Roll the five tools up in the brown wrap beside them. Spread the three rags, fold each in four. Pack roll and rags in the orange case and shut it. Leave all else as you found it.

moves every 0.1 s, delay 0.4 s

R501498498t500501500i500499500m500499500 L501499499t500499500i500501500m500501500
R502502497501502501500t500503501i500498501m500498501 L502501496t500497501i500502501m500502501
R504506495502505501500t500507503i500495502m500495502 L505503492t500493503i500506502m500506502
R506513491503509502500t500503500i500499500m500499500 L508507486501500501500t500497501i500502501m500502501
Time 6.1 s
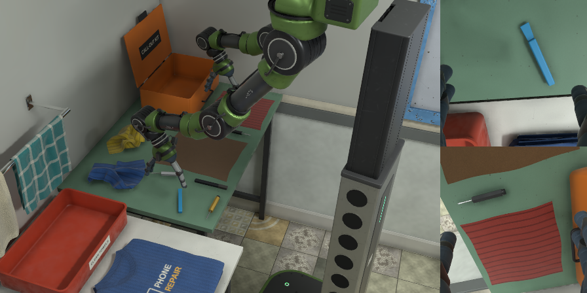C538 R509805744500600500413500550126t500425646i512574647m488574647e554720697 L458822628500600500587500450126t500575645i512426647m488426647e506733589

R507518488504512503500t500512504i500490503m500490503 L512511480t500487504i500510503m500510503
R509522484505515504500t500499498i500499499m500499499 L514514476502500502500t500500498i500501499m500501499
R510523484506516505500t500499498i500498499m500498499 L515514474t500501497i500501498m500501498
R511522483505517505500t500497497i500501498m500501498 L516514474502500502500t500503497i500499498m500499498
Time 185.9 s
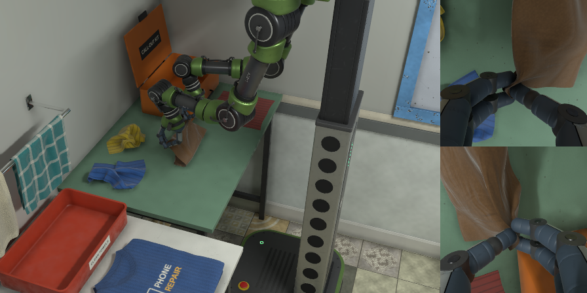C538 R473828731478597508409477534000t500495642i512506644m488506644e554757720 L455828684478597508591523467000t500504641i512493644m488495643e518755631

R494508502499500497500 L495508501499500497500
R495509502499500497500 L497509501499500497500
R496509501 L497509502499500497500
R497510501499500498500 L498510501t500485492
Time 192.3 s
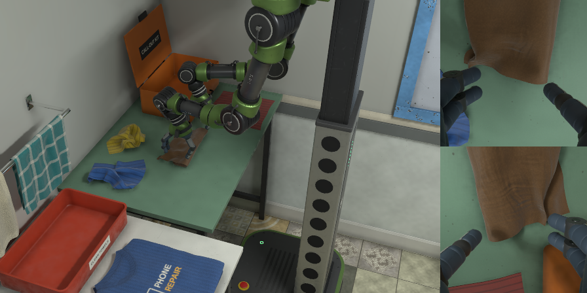C538 R483835728487599505407486534073t500456646i512545647m488546647e557757719 L465834679487599505593514466069t500543646i512456647m488457647e521756629

R502506499t500499500 L501506499499500498500
R501506500499500498500m500499500 L501506500
R501506500t500499500 L501506500
R501506500500500498500 L501506500500500499500
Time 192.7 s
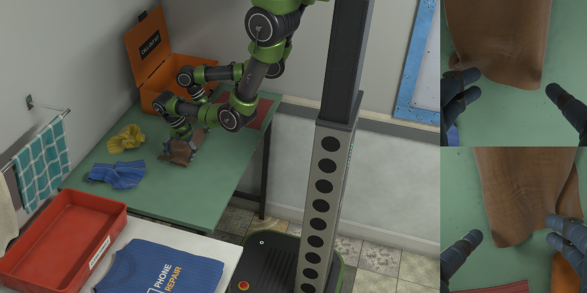C538 R484838728491600503407491535068t500458645i512542647m488544646e555757720 L467838679492600503594509466072t500545646i512456647m488456647e519756631

R501505500 L501506499500500498500
R501505499500500498500 L500505499t500499500
R501505499 L501506499499500498500
R501506499499500498500 L501506500
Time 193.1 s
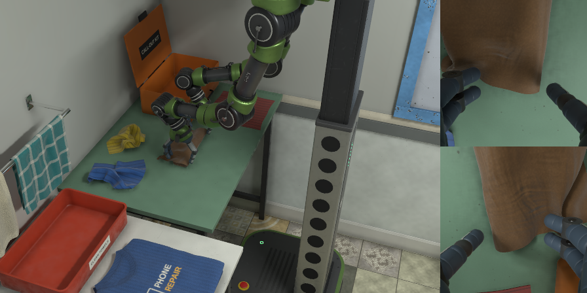C538 R484840728494600502406493535067t500457645i512542647m488542647e552756720 L467840679494600502594506466073t500546646i512456647m488456647e517755632

R501506500 L501506500499500499500
R500505500499500499500 L501505500500500499500
R500504500499500499500 L500504499500500499500
R501503500 L501503499
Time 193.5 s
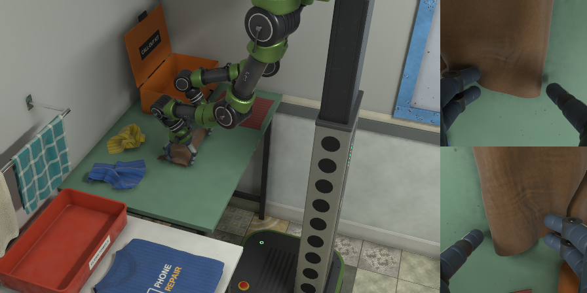C538 R484843728496600502406496535067t500457645i512542647m488541646e550755721 L467843679497600501594504466073t500545646i512456647m488456647e515754634

hold
hold
hold
Rt500503500i500498500m500498500 Lt500497500i500502500m500502500
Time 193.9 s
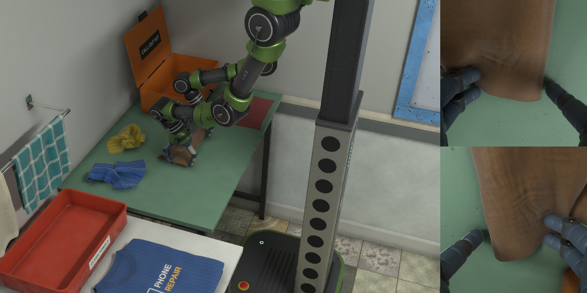C538 R484844728497600501406497535067t500457645i512542647m488541646e548754721 L467844679498600501594503466072t500545646i512456647m488456647e514753635

Rt500509499i500493499m500493499 L501501500500500500500t500489499i500508499m500508499
Rt500517497i500487498m500487498 Lt500480497i500515498m500515498
Rt500520496i500484498m500484498 Lt500477496i500518498m500518498
Rt500494501i500503501m500504501 Lt500508501i500496501m500496501
L501499499t500515503i500489502
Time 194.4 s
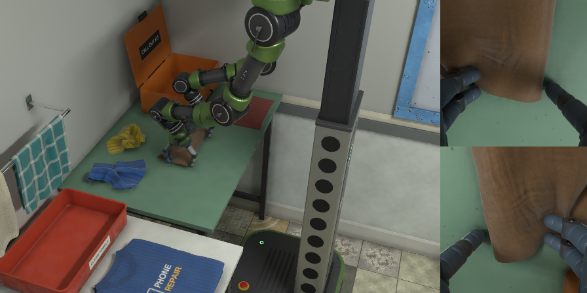C538 R484845728498600500406498535065t500459645i512541647m488540646e547754721 L467845679498600501594502466070t500544645i512456647m488457647e513753635

R501499499t500489502i500507501m500507501 L501499499t500512502i500489501m500492501
Rt500496501i500503500 Lt500506501i500496500
Rt500498501 Li500501500
Ri500499500 Lt500504500i500502500
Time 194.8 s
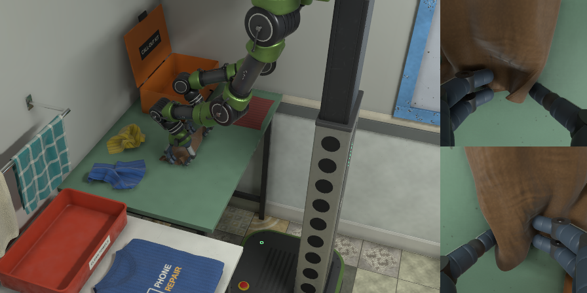C538 R484845728498600500406498535039t500474643i512529646m488529645e547754721 L467845679498600501594502466041t500527643i512469646m488470645e513753635

Rt500502500i500498500m500499500 Lt500499500i500501500m500501500
Rt500509498i500493499m500494499 Lt500493499i500504499m500505499
Rt500516497i500488498m500488499 Lt500484497i500511498m500511498
Rt500518496i500486498m500485498 Lt500476494i500517497m500517497
Rt500494502i500503501m500503501 Lt500504501i500500501m500498501
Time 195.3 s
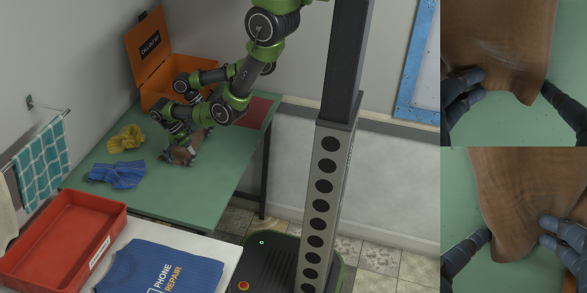C538 R484845728498600500406498535055t500464645i512536647m488536646e547754721 L467845679498600501594502466061t500539645i512460647m488462646e513753635

Rt500490503i500505502m500505502 Lt500510503i500497502m500495502
Ri500506501m500506501
Rt500495501 Li500497501
Rm500501500 Lt500503501i500498500
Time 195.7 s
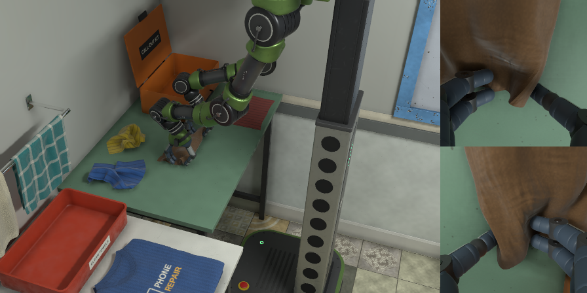C538 R484845728498600500406498535031t500478643i512525645m488525645e547754721 L467845679498600501594502466033t500523642i512472645m488473645e513753635

Rt500499500 Lt500501500i500500499
Rt500504500i500497500m500497500 Lt500496499i500504499m500503499
Rt500510498i500492499m500492499 Lt500490498i500509499m500508499
Rt500515496i500488498m500488498 Lt500484496i500513498m500512498
Rt500497500i500501500m500501500 Lt500486497i500511498m500511498
Rt500492502i500504501m500505501 Lt500493499i500507499m500507499
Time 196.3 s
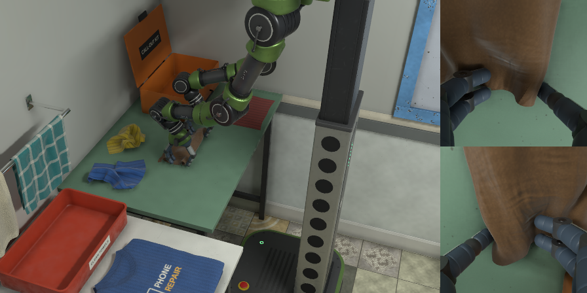C538 R484845728498600500406498535045t500469645i512531646m488531646e547754721 L467845679498600501594502466049t500533645i512467647m488467647e513753635

Rt500494502i500503501m500504501 Lt500499501i500503500m500502500
Rt500499501m500501501 Lt500505502i500498501m500497501
Lt500510503i500494502m500494502
Rt500499501 Lt500511503i500493502m500493502
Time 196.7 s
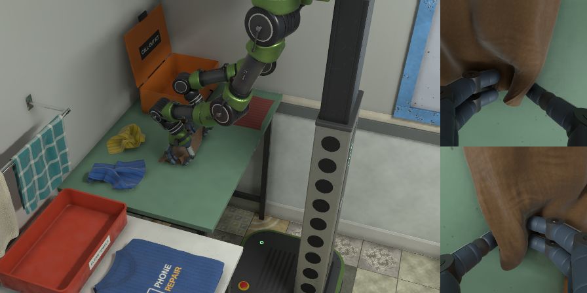C538 R484845728498600500406498535027t500479643i512523645m488523645e547754721 L467845679498600501594502466024t500519642i512478645m488478645e513753635

Rm500499500 Li500493501
Lt500505501i500494501
Lt500504501
Lt500504500i500499500
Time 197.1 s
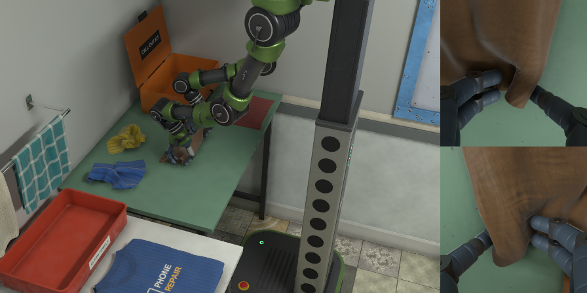C538 R484845728498600500406498535037t500473645i512527646m488527647e547754721 L467845679498600501594502466026t500521644i512478645m488477645e513753635

Rt500502500i500499500m500498500 Lt500498500i500502500m500502500
Rt500508498i500494499m500493499 Lt500491498i500507499m500507499
Rt500515495i500488497m500488497 Lt500484495i500512497m500512497
Rt500517494i500487496m500487496 Lt500482494i500514496m500514496
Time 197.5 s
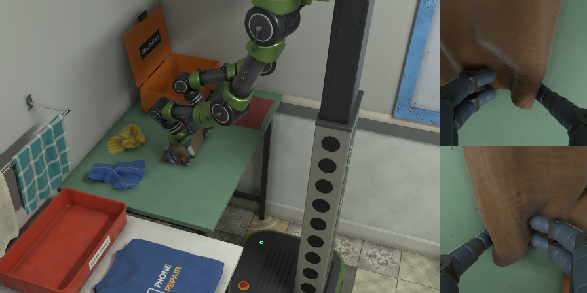C538 R484845728498600500406498535036t500473645i512526646m488527647e547754721 L467845679498600501594502466038t500528645i512472647m488473647e513753635

Rt500509497i500492498m500492498 Lt500491498i500509498m500508498
Rt500502501i500497500m500497500 Lt500498501i500503500m500503500
Rt500497503i500500502m500501502 Lt500504502i500499501m500498501
Rt500496503i500501502m500502502 Lt500509503i500496502m500494502
Lt500511503i500494502m500492502
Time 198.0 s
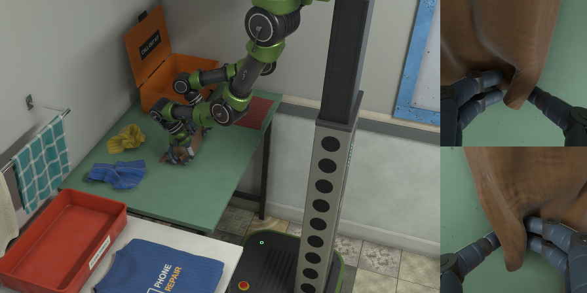C538 R484845728498600500406498535009t500488641i512515643m488515644e547754721 L467845679498600501594502466010t500511641i512484644m488485644e513753635

Ri500501501 Lt500509503i500494502
Rt500498501 Li500494502m500496501
Ri500501501m500501501 Lt500502501i500497502m500499501
Rt500498501i500502501 Lt500494498i500504499m500505499
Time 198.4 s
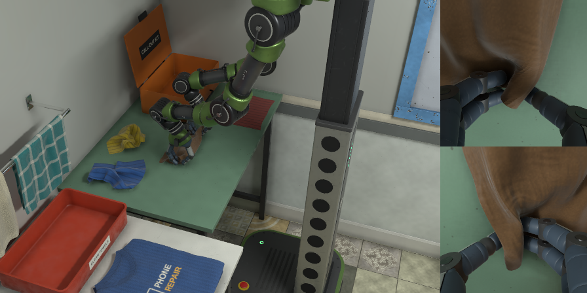C538 R484845728498600500406498535012t500486643i512515645m488515645e547754721 L467845679498600501594502466016t500517643i512483645m488483645e513753635

Rt500497501i500503501m500502501 Lt500486495i500510497m500511497
Rt500496501i500503501m500503501 Lt500482493i500514495m500514495
Ri500503501 Lt500489496i500510497m500510497
Rt500499500i500501500m500501500 Lt500495499i500506499
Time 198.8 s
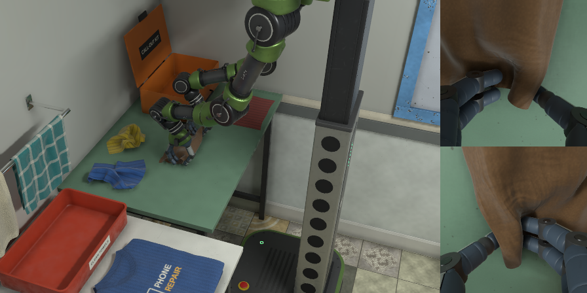C538 R484845728498600500406498535014t500484644i512515646m488516646e547754721 L467845679498600501594502466026t500522645i512479646m488478646e513753635

Rt500504499i500498499m500497499 Lt500498500m500502500
Rt500508497i500494498m500493498 Lt500500501i500502500m500501501
Rt500512496i500491498m500490497 Lt500501502i500501501m500499502
Ri500492498 Lt500503502i500499501m500498502
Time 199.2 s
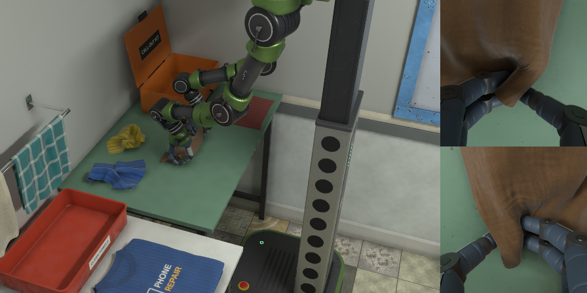C538 R484845728498600500406498535019t500481645i512517646m488517647e547754721 L467845679498600501594502466001t500508640i512489643m488491643e513753635

Rt500513495i500489496m500490496 Lt500498500i500503500m500501500
Rm500491497 Lt500496499i500504499m500503499
Rt500515493i500487495m500487495 Lt500490496i500508498m500508497
Lt500486493i500512495m500511495
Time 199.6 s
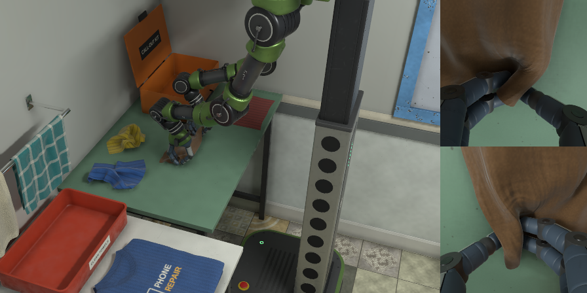C538 R484845728498600500406498535004t500490642i512512645m488510644e547754721 L467845679498600501594502466002t500509642i512490644m488490644e513753635

Rt500516492i500485494m500485494 Lt500483491i500515494m500513495
Rt500517491m500485493 Lt500484491i500516493m500510495
Ri500484493 Lm500509496
Rm500485493 Lm500509496
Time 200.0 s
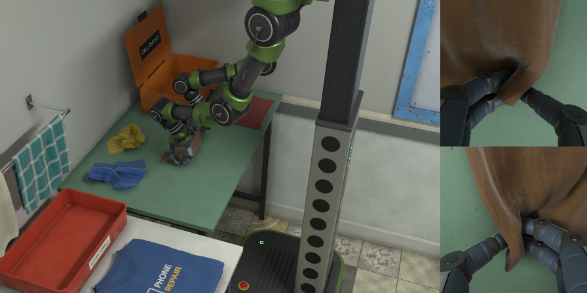C538 R484845728498600500406498535000t500493642i512510644m488508644e547754721 L467845679498600501594502466000t500506642i512492644m488494643e513753635

hold
Lt500484491
hold
hold
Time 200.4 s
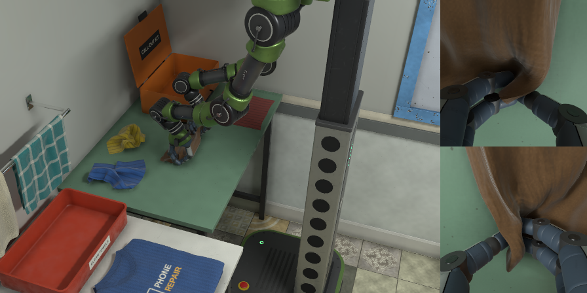C538 R484845728498600500406498535000t500493642i512509645m488508645e547754721 L467845679498600501594502466000t500504641i512492644m488498642e513753635

hold
Li500517493
hold
hold
